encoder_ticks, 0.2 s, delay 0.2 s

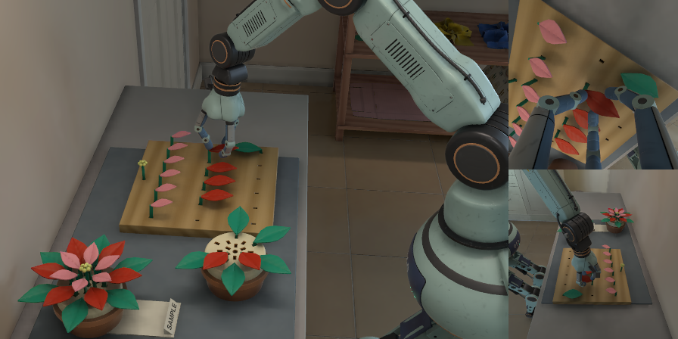R joints 32 38 90 14 39 137, 480 -298 84, 13 0 -99, -99 -1 -13, 33, tips 0 -19 147, 24 15 147, -23 13 147. Torso joints 254. Base. Camera 318 1021 976, 5 -81 -59, -100 -7 2
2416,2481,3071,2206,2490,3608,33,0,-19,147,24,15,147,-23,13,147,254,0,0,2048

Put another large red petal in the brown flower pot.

2418,2459,3070,2203,2514,3595,19,0,-19,147,20,14,146,-19,13,146,254,0,0,2048
